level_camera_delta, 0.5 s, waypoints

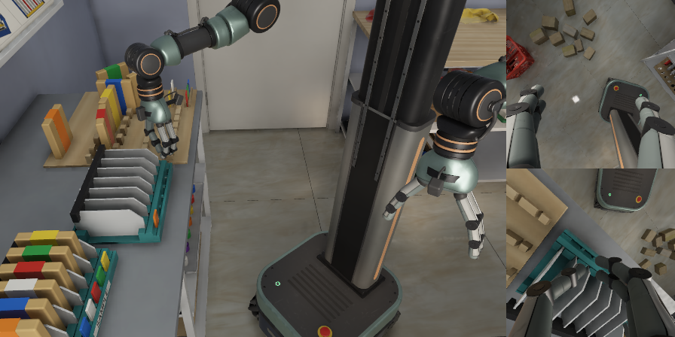R -235 617 805, 5 99 -11, 74 -11 -67, 13, tips 0 -16 145, 12 15 147, -12 15 147. L 306 520 451, -3 98 -22, -77 12 63, 126, tips 0 75 145, 12 -74 147, -12 -74 147. Base. Camera 741, 0 65 76, 100 0 0

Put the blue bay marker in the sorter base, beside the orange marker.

R500508633501572499501t500500500i500500500m500500500 L500500500 B500500500
